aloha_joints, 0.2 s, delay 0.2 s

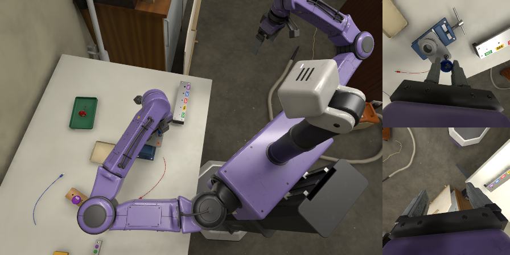R joints 155 77 58 117 -4 -146 101, 367 -337 269, 0 0 -100, 0 100 0, 94. L joints 93 56 99 126 -40 -122 -70, 394 167 124, 0 0 -100, -6 -100 0, 29. Torso joints 648. Base. Camera 110 334 949, 24 -30 -92, -66 -75 7
[1.626, 0.971, 1.733, 2.195, -0.689, -2.135, -1.226, 0.31, 2.713, 1.336, 1.012, 2.049, -0.063, -2.550, 1.760, 1.00, 0.648, 0.000, 0.000, 0.000]

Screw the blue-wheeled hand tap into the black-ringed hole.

[1.499, 0.957, 1.860, 2.197, -0.677, -2.229, -1.812, 0.24, 2.710, 1.338, 1.012, 2.052, -0.068, -2.547, 1.758, 1.00, 0.649, 0.000, 0.000, 0.000]
